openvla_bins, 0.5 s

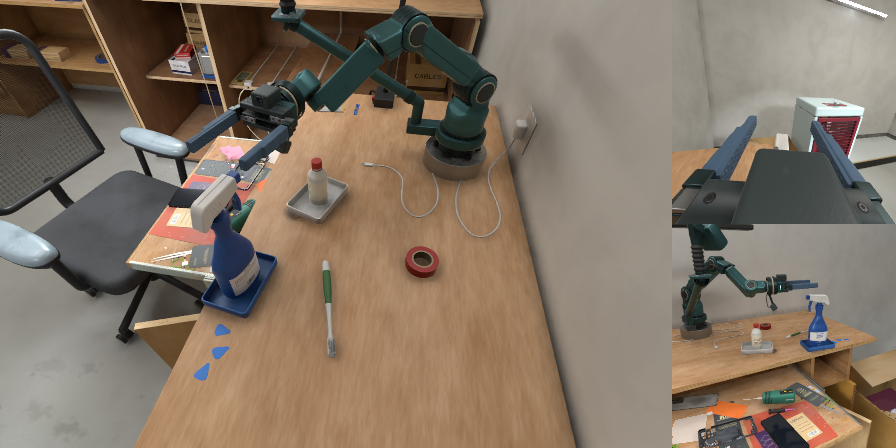R -159 -99 478, -45 64 -62, -89 -33 31, 80. Camera 557, -1 -67 -74

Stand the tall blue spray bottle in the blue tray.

129 126 128 128 128 128 255
